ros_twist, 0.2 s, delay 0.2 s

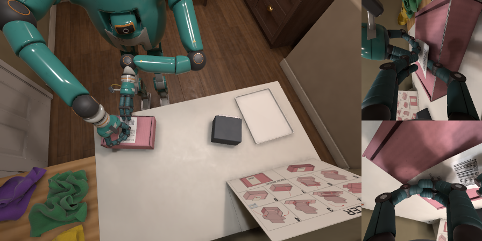R 646 -19 70, 21 19 -96, -76 64 -4, 0, tips 0 -7 128, 12 2 127, -12 3 130. L 553 3 95, 91 -9 -40, -40 4 -92, 16, tips 0 18 145, 12 -14 146, -12 -15 147. Base. Camera 836 217 751, -36 2 -93, 7 100 0

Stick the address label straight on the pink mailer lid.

right_twist: {linear: {x: 0.000, y: 0.000, z: 0.000}, angular: {x: 0.00, y: 0.00, z: 0.00}}
right_gripper: {position: 0.000}
right_thumb: {thumb_x: 0.000, thumb_y: 0.000, thumb_z: 0.000}
right_index: {index_x: 0.000, index_y: 0.000, index_z: 0.000}
right_middle: {middle_x: 0.000, middle_y: 0.000, middle_z: 0.000}
left_twist: {linear: {x: 0.001, y: 0.001, z: 0.009}, angular: {x: 0.00, y: 0.00, z: 0.00}}
left_gripper: {position: 0.018}
left_thumb: {thumb_x: 0.000, thumb_y: 0.000, thumb_z: 0.000}
left_index: {index_x: 0.000, index_y: 0.000, index_z: 0.000}
left_middle: {middle_x: 0.000, middle_y: 0.000, middle_z: 0.000}
cmd_vel: {linear: {x: 0.000, y: 0.000}, angular: {z: 0.00}}
